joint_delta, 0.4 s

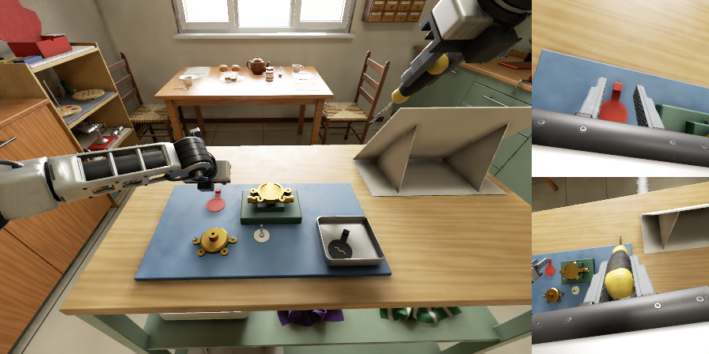R joints 113 65 -79 108 -94 91 41, 481 -302 372, 58 1 -82, 2 -100 0, 29. L joints 79 26 -95 85 -133 62 68, 599 90 71, 59 -4 -81, -7 -100 0, 40. Torso joints 456. Base. Head -6 40. Camera 125 -8 478, 76 -8 -65, -10 -100 0

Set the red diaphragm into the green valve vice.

R500500500500500500500490 L493497498490495492499500 B500500500 E500500
